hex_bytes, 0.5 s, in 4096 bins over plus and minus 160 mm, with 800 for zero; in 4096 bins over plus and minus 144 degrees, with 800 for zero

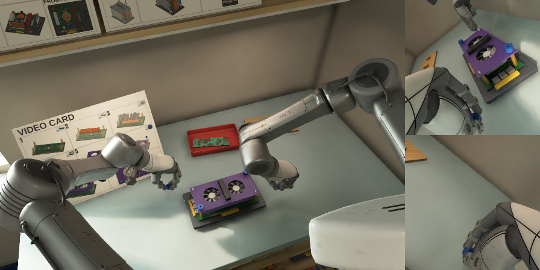R 220 855 592, 0 100 -1, 94 0 33, 1, tips 18 44 132, 25 62 134, 7 60 133, -11 46 60. L -141 854 601, 0 100 -1, -95 0 -32, 7, tips 17 -39 133, 26 -63 135, 7 -62 135, -11 -46 61. Base. Camera 1734, -2 72 70, 100 3 0

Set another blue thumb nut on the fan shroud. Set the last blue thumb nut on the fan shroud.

80E6696C08007FE54BFFF7F07D78128078108088018108088008008009136816BB80080254EFFF8017E17F27F38237EF7FD8197EE800800800800800800
